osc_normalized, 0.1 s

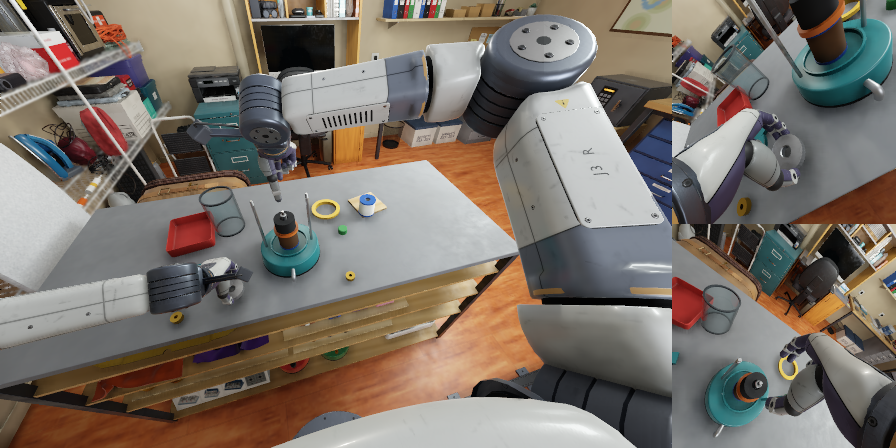R 586 0 258, 0 0 -100, 100 -3 0, 67, tips 15 6 124, 24 87 125, 6 87 125, -10 40 66, -21 39 60. L 479 165 39, -1 0 -100, -100 4 1, 52, tips 15 -13 124, 24 -80 126, 6 -81 125, -10 -43 56, -22 -42 51. Base. Camera 129 -21 568, 68 -18 -71, -26 -97 0

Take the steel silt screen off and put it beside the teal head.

[-0.005, 0.001, -0.051, 0.000, 0.000, 0.000, -0.39, 0.000, 0.000, 0.000, 0.000, 0.000, 0.000, 0.000, 0.000, 0.000, 0.000, 0.000, 0.000, 0.000, 0.000, 0.000, 0.000, -0.001, -0.052, -0.013, 0.004, 0.014, 0.22, 0.000, 0.000, 0.000, 0.000, 0.000, 0.000, 0.000, 0.000, 0.000, 0.000, 0.000, 0.000, 0.000, 0.000, 0.000, 0.000, 0.000, 0.000]
